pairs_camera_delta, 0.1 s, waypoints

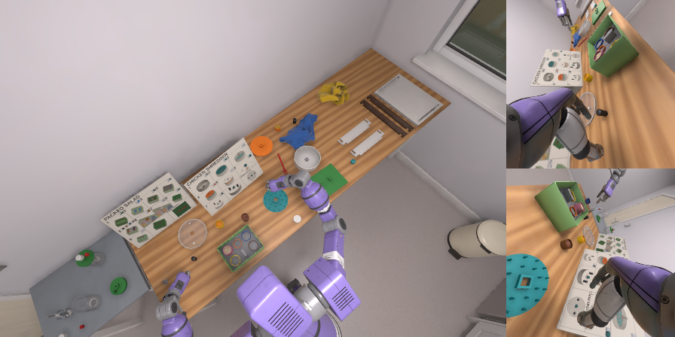R 107 81 1357, -20 -15 97, -88 45 -11, 32, tips 16 14 124, 15 79 126, 6 44 74, -10 40 66. L -356 562 1246, -30 25 92, -47 80 -37, 34, tips 15 -13 124, 15 -81 126, 7 -43 74, -10 -40 66. Base. Camera 1471, -9 -39 -92

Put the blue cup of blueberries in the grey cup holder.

R: position x=+0 y=+0 z=+0 rotation rx=+0.0 ry=+0.3 rz=-0.1 thumb thumb_x=+1 thumb_y=-1 thumb_z=+0 index index_x=+0 index_y=+1 index_z=+0 middle middle_x=+0 middle_y=+0 middle_z=+0 ring ring_x=+0 ring_y=+0 ring_z=-1 | L: position x=-74 y=+52 z=-60 rotation rx=+8.4 ry=-6.6 rz=+4.8 grip=+1 thumb thumb_x=+0 thumb_y=+0 thumb_z=+0 index index_x=+1 index_y=-1 index_z=+0 middle middle_x=+0 middle_y=-1 middle_z=-1 ring ring_x=+0 ring_y=+0 ring_z=-1 | base forward=+0 left=+0 turn_left=+0.0
